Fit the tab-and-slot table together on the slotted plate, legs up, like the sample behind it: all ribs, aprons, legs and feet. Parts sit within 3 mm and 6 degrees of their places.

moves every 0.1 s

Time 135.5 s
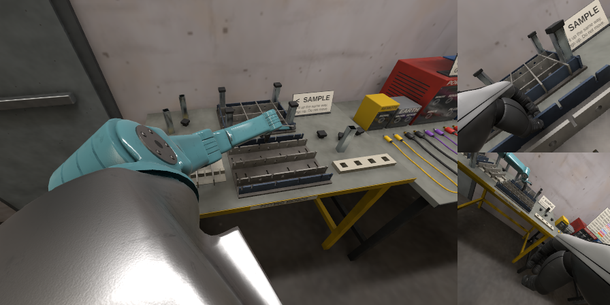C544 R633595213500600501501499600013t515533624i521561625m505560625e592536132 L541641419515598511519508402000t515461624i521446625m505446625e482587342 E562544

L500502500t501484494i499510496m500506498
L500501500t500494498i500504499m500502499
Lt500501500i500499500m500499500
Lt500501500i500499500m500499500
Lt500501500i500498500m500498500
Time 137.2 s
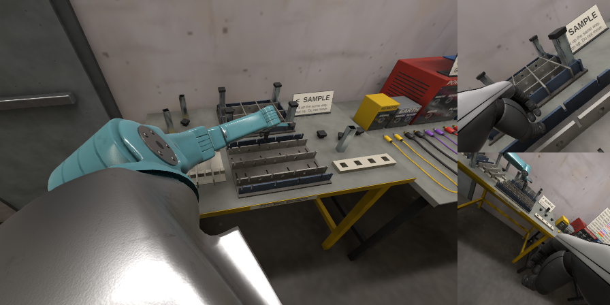C544 R632595213500600501501499600013t515533624i521561625m505560625e592536133 L538636418515598511515509402012t515467624i521439626m505439626e477585344 E562544

L464486490501514501500
L453493486501518502500
L451497484501519502500
L455497485500518502500e440455505
L460498487500516502500e454447507
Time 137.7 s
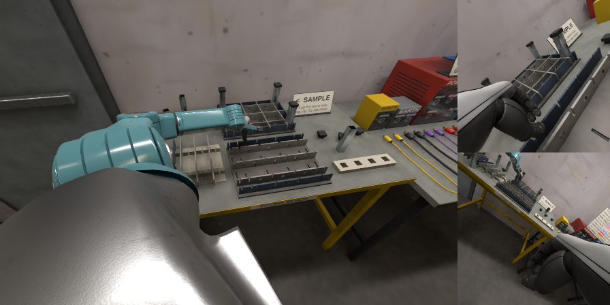C544 R633595213500600501501499600013t515533624i521561625m505560625e592536133 L516632411515599509485511402012t515467624i521439626m505439626e446573346 E562544

L466498489500514502500e465452503
L471499489499513501500e472469496
L473500489499512501500e474489488
L465500487500515502500e467501477
L453499486501518503500e460504467
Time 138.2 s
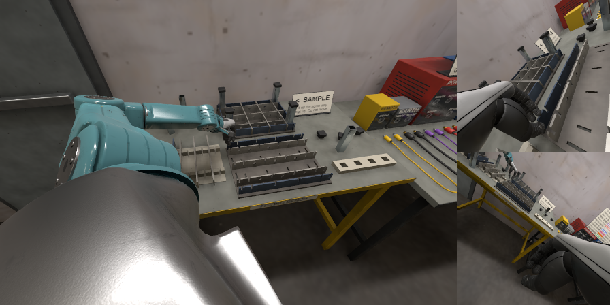C544 R632596213500600501501499600013t515533624i521561625m505560625e592536132 L498632404514599505460510409012t515467624i521439626m505439626e429561341 E562544

L447497485501520503500e461498466
L448496486501520502500e467495468
L452497486501519502500e474490474
L454498487501518502500e479499473
L454498487501518503500e484517468
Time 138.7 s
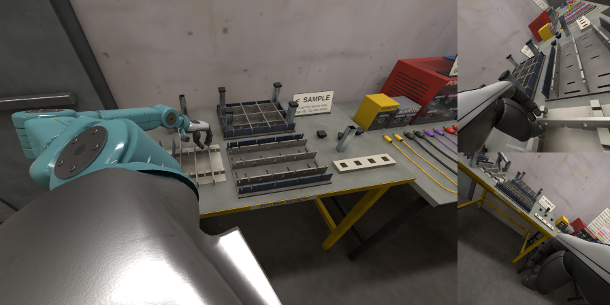C544 R633595213500600501501499600013t515533624i521561625m505560625e592536133 L472630396511599503432510428012t515467624i521439626m505439626e413559325 E562544

L452497485501520503500e490532464
L449498483501522502500e497536467
L448498482501522502500e502532475
L448499482501522502500e502518486
L448499482501522503500e500505495
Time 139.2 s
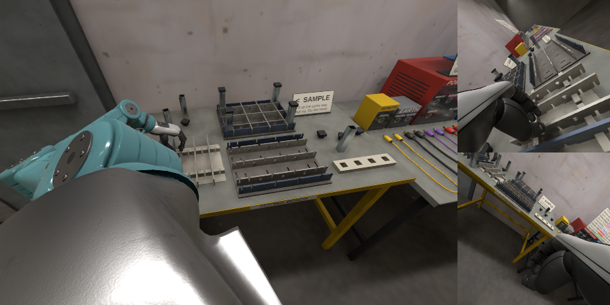C544 R632595213500600501501499600013t515533624i521561625m505560625e592536133 L449629388509600502411509454012t515466624i521439626m505439626e411574310 E562544

L450500484500521503500e502501501
L457504486500518503500e503500506
L468509490500514503500
L482513494
L493513498499503502500
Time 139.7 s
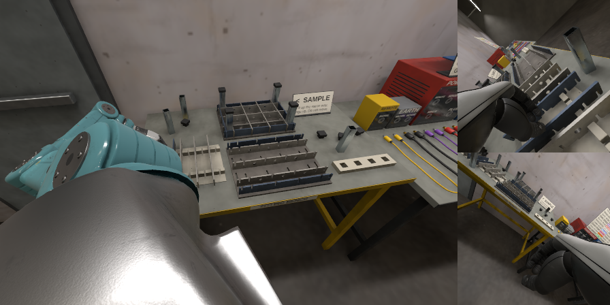C544 R633596213500600501501499600013t515533624i521561625m505560625e592536133 L429632381506600501402506480012t515466624i521439626m505439626e412575311 E562544

L498508500
hold
hold
L500504500
L500507499
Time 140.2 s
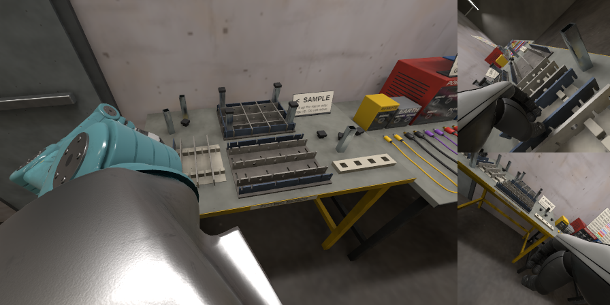C544 R633596213500600501501499600013t515533624i521561625m505560625e592536133 L429634381505600501402505481012t515466624i521439626m505439626e413575312 E562544

L500511499501500500500
L499513499
L499510499
L500504500
hold
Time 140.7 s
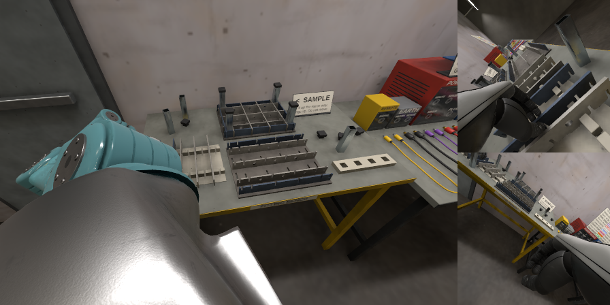C544 R633596213500600501501499600013t515533624i521561625m505560625e592536133 L429639381505600501402505481012t515466624i521439626m505439626e414577312 E562544

hold
Lt500495500i500506500m499506500
hold
Lt500495500i500506500m500506500
Lt500495500i500506499m500506499
Lt501496499i500504499m500502499
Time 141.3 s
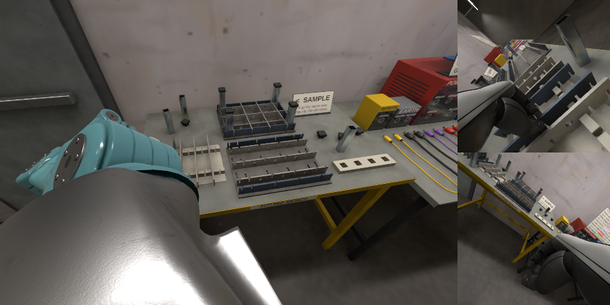C544 R633596213500600501501499600013t515533624i521561625m505560625e592536133 L429639381505600501402505481002t515463625i521446626m504446626e414577312 E562544

L500501500t501488496i499507497m500504498
Lt502481492i499511495m501506496
Lt502481491i499512494
Lt502480492i499513495m501508496
L500499500
L500495500
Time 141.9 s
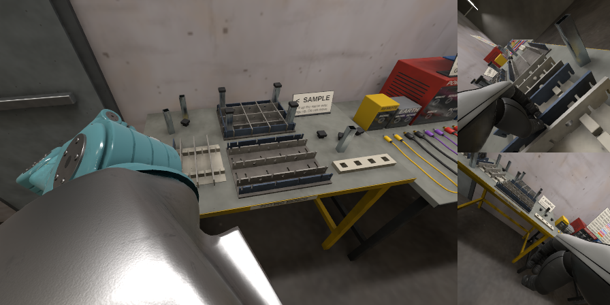C544 R633596213500600501501499600013t515533624i521561625m505560625e592536133 L429639381505600501402505481000t515461624i521447626m505446626e414577312 E562544

L500490500
L500480500
L501472500
L505463501
L513461504e496494499
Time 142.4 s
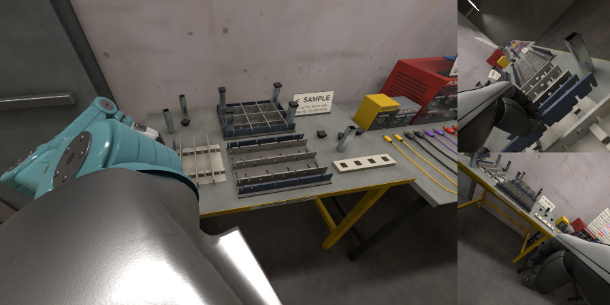C544 R633596213500600501501499600013t515533624i521561625m505560625e592536133 L430626381505600502402505481000t515461624i521447626m505446626e411573310 E562544

L530474510e504503506
L546490515e510507513
L555498517e512505517
L557499515e512503518
L557499511
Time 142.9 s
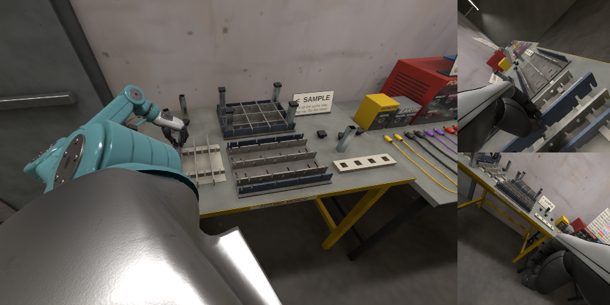C544 R633595213500600501501499600013t515533624i521561625m505560625e592536132 L455622389505600501402505481000t515461624i521447626m505446626e415575317 E562544

L558498507
L558498502
L558498496
L557499490
L556499486
